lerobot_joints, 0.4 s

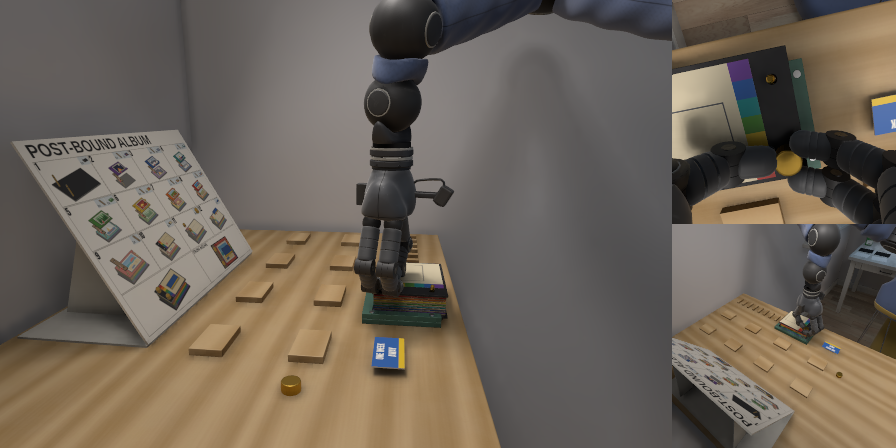R joints 119 46 -120 130 -71 10 76, 584 -232 45, 0 0 -100, -9 100 0, 8, tips 0 -16 158, 15 14 160, -15 14 160. Torso joints 594. Base. Camera 347 365 295, 46 -85 -23, -88 -48 -1
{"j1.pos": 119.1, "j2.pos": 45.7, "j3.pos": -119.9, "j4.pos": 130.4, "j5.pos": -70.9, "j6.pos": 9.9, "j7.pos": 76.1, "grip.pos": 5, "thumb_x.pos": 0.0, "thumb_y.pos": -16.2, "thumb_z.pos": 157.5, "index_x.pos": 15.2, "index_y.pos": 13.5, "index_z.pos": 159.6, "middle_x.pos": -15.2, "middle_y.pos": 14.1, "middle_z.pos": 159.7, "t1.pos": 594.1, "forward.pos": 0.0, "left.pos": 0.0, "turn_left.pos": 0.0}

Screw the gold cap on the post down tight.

{"j1.pos": 118.2, "j2.pos": 45.9, "j3.pos": -118.7, "j4.pos": 130.5, "j5.pos": -71.9, "j6.pos": 9.9, "j7.pos": 120.5, "grip.pos": 0, "thumb_x.pos": 0.0, "thumb_y.pos": -5.7, "thumb_z.pos": 152.2, "index_x.pos": 15.2, "index_y.pos": 4.5, "index_z.pos": 155.4, "middle_x.pos": -15.2, "middle_y.pos": 5.7, "middle_z.pos": 155.5, "t1.pos": 593.8, "forward.pos": 0.0, "left.pos": 0.1, "turn_left.pos": 0.0}
